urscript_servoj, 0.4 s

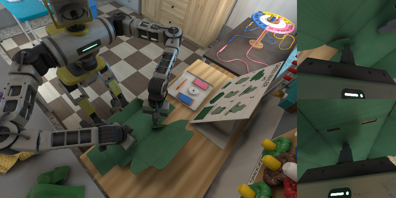R joints 82 41 -91 95 -79 62 -42, 471 -88 18, 1 47 -88, -100 0 -2, 0. L joints 94 22 -99 90 85 -69 9, 508 31 42, 23 -15 -96, -85 -51 -12, 0. Torso joints 269. Base. Camera 676 -243 687, -36 44 -82, 72 69 6
servoj([1.4344, 0.7228, -1.5846, 1.6530, -1.3739, 1.0871, -0.7321]) # right
rq_move(255) # right
servoj([1.6415, 0.3923, -1.7362, 1.5696, 1.4787, -1.2010, 0.1632]) # left
rq_move(255) # left
set_torso([0.269])
set_base([0.000, 0.000, 0.0000])

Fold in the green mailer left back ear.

servoj([1.4091, 0.7066, -1.5991, 1.6360, -1.3808, 1.0711, -0.7411]) # right
servoj([1.6555, 0.3884, -1.6942, 1.5284, 1.5835, -1.2735, -0.0673]) # left
set_torso([0.268])
set_base([0.000, 0.000, -0.0005])
